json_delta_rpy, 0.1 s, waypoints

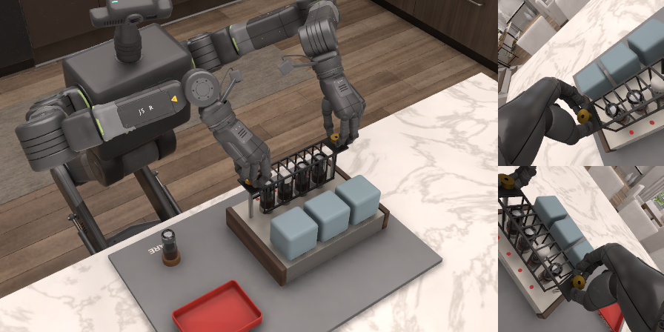R 528 -11 189, 0 0 -100, 95 32 0, 17, tips 15 31 124, 24 62 126, 6 63 125, -10 41 62, -21 40 56. L 551 217 189, -1 0 -100, -100 9 1, 18, tips 17 -30 124, 24 -63 125, 6 -63 125, -10 -40 64, -21 -39 58. Base. Camera 1252 -612 1076, -57 47 -67, 64 77 -1

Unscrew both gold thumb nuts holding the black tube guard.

{"right": {"position": {"x": 0.3, "y": -0.5, "z": 0.2}, "rotation": {"roll": 0.1, "pitch": 0.1, "yaw": 9.8}, "grip": 0.03, "thumb": {"thumb_x": 2.0, "thumb_y": 16.0, "thumb_z": -5.0}, "index": {"index_x": -2.0, "index_y": -8.1, "index_z": -3.0}, "middle": {"middle_x": -0.2, "middle_y": -8.3, "middle_z": -2.9}, "ring": {"ring_x": 0.0, "ring_y": 0.3, "ring_z": -4.6}, "little": {"little_x": 0.8, "little_y": 1.3, "little_z": -3.2}}, "left": {"position": {"x": 0.5, "y": -0.4, "z": 0.2}, "rotation": {"roll": -0.3, "pitch": -0.1, "yaw": 9.8}, "grip": 0.03, "thumb": {"thumb_x": 0.3, "thumb_y": -23.3, "thumb_z": -7.9}, "index": {"index_x": -2.0, "index_y": 10.1, "index_z": -2.5}, "middle": {"middle_x": -0.8, "middle_y": 11.1, "middle_z": -4.7}, "ring": {"ring_x": 0.0, "ring_y": -0.2, "ring_z": -4.6}, "little": {"little_x": 0.8, "little_y": -1.0, "little_z": -3.6}}, "base": {"forward": 0.2, "left": -0.3, "turn_left": 0.0}}
